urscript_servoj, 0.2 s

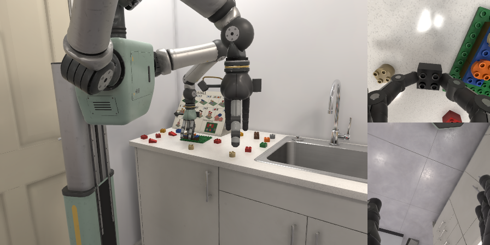R joints -32 145 40 120 -59 33 73, 463 -232 293, 0 0 -100, 0 100 0, 126, tips 0 -75 145, 23 74 147, 0 74 147, -23 74 147. L joints 104 28 112 117 61 0 30, 189 581 63, 0 -4 -100, 14 99 -4, 25, tips 0 22 144, 23 -91 139, 0 -20 146, -23 -90 139. Torso joints 853. Base. Camera 476 -904 468, -21 95 -22, 98 21 -3
servoj([-0.5657, 2.5235, 0.6996, 2.0922, -1.0369, 0.5806, 1.2787]) # right
rq_move(0) # right
set_thumb([0.000, -0.075, 0.145]) # right
set_index([0.023, 0.074, 0.147]) # right
set_middle([0.000, 0.074, 0.147]) # right
set_ring([-0.023, 0.074, 0.147]) # right
servoj([1.8154, 0.4841, 1.9513, 2.0473, 1.0609, 0.0026, 0.5174]) # left
rq_move(205) # left
set_thumb([0.000, 0.022, 0.144]) # left
set_index([0.023, -0.091, 0.139]) # left
set_middle([0.000, -0.020, 0.146]) # left
set_ring([-0.023, -0.090, 0.139]) # left
set_torso([0.853])
set_base([0.000, 0.000, 0.0000])

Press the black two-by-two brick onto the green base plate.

servoj([-0.5649, 2.5231, 0.7000, 2.0933, -1.0371, 0.5808, 1.2795]) # right
servoj([1.8268, 0.4939, 1.9325, 1.8866, 1.0779, 0.0888, 0.5343]) # left
rq_move(235) # left
set_thumb([0.000, -0.004, 0.132]) # left
set_index([0.023, -0.084, 0.143]) # left
set_middle([0.000, 0.020, 0.124]) # left
set_ring([-0.023, -0.089, 0.140]) # left
set_base([0.000, 0.000, 0.0004])
